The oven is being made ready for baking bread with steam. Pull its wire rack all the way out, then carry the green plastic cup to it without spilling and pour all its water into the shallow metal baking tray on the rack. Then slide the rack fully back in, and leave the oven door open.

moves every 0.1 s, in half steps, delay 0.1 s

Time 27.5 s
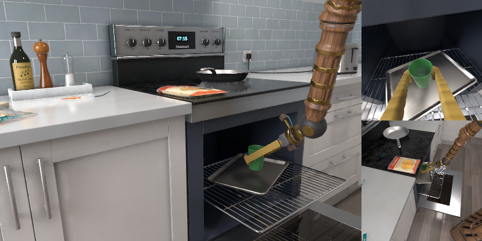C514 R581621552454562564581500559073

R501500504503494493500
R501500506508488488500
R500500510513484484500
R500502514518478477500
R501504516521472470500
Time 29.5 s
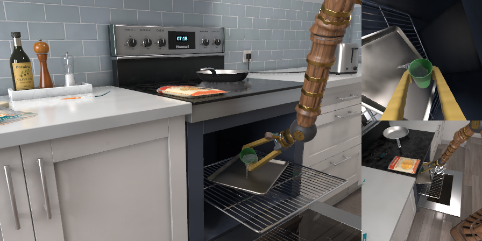C514 R577627564453559565486422561073

R492500501515482483500
R492498499517482483500
R493496497517484481500
R493496497517484481500
R491496497517482481500
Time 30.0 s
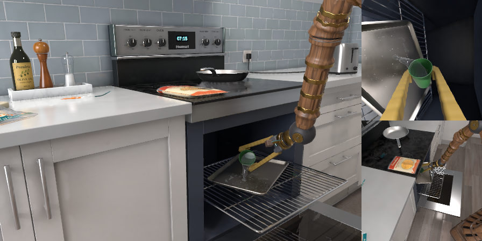C514 R575627564452557567461418542073

R491496497517482481500
R493494497519482481500
R493494495519480479500
R491494493521480478500
R491494493521480478500
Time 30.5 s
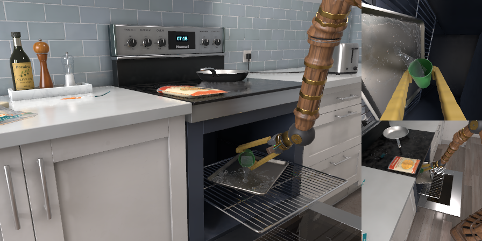C514 R573626563451555568441422521073

R491494493520480476500
R491494493522478474500
R491496493524478474500
R492498491526478473500
R492500491526478473500
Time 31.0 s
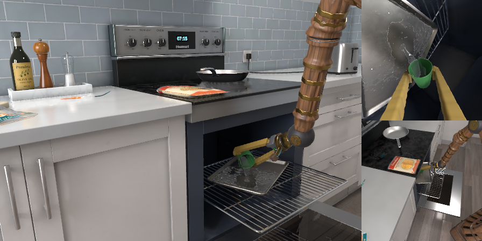C514 R570625561450552569422439489072

R492502491520480476500
R495502493517484479500
R497502494512488486500
R498500498507494491500
R500500500503498495500
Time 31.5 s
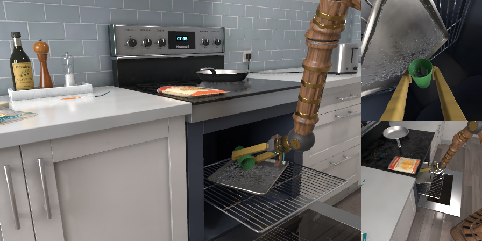C514 R569625559449550570415458468072

hold
hold
R500498500
hold
hold
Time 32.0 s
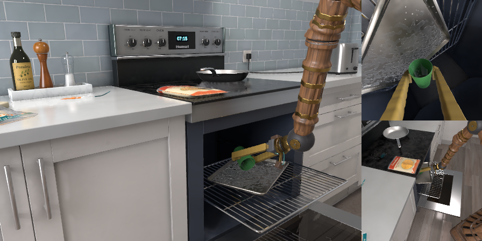C514 R569625559450550570415459468072

hold
hold
hold
hold
hold
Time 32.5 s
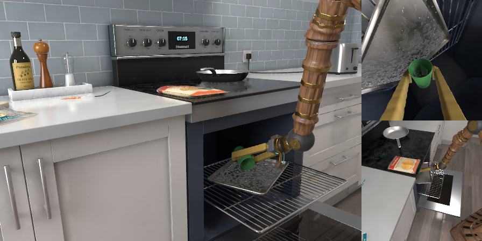C514 R569625559450550570415459468072

hold
hold
hold
hold
hold
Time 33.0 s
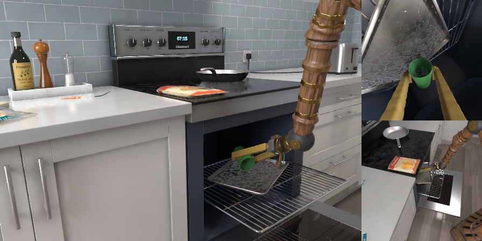C514 R569625559450550570415459468072

R500498500496502503500
R502496500493506509500
R504494499487512516500
R506490499480518524500
R510486498471526531500
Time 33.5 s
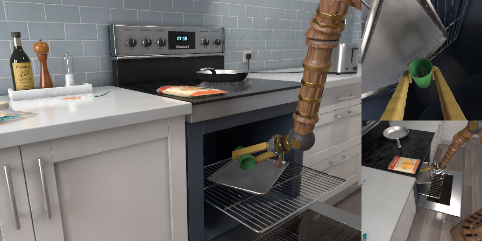C514 R569625559450550570416452474072

R512484500464532538500
R512482498459538545500
R513480494457540548500
R515474483457540548500
R518466473457540548500
